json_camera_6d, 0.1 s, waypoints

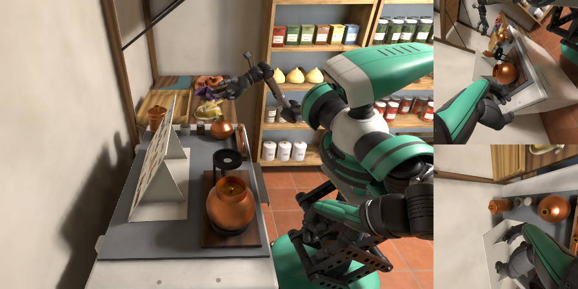R 2 -229 1115, -76 25 -59, -45 45 77, 48, tips 15 17 124, 24 79 125, 6 81 125, -10 40 65, -21 39 59. L 201 201 548, -40 82 40, 29 53 -80, 22, tips 15 -28 124, 24 -65 125, 7 -65 125, -10 -40 66, -21 -39 60. Base. Camera 1564, 0 -83 -55
{"right": {"position": [0.002, -0.229, 1.115], "rotation": [-0.466, -0.854, 0.232, -0.448, 0.454, 0.770], "gripper": 0.048, "thumb": [0.015, 0.017, 0.124], "index": [0.024, 0.079, 0.125], "middle": [0.006, 0.081, 0.125], "ring": [-0.010, 0.040, 0.065], "little": [-0.021, 0.039, 0.059]}, "left": {"position": [0.201, 0.201, 0.548], "rotation": [0.869, 0.206, 0.450, 0.286, 0.532, -0.797], "gripper": 0.022, "thumb": [0.015, -0.028, 0.124], "index": [0.024, -0.065, 0.125], "middle": [0.007, -0.065, 0.125], "ring": [-0.010, -0.040, 0.066], "little": [-0.021, -0.039, 0.060]}, "base": [0.000, 0.000, 0.000]}

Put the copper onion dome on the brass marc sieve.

{"right": {"position": [-0.002, -0.231, 1.118], "rotation": [-0.440, -0.836, 0.327, -0.391, 0.507, 0.768], "gripper": 0.056, "thumb": [0.015, 0.011, 0.124], "index": [0.024, 0.082, 0.125], "middle": [0.006, 0.082, 0.126], "ring": [-0.010, 0.040, 0.067], "little": [-0.021, 0.039, 0.060]}, "left": {"position": [0.201, 0.201, 0.549], "rotation": [0.869, 0.202, 0.452, 0.289, 0.533, -0.795], "gripper": 0.021, "thumb": [0.015, -0.028, 0.124], "index": [0.024, -0.065, 0.125], "middle": [0.007, -0.065, 0.125], "ring": [-0.010, -0.040, 0.065], "little": [-0.021, -0.039, 0.059]}, "base": [0.000, 0.000, 0.001]}
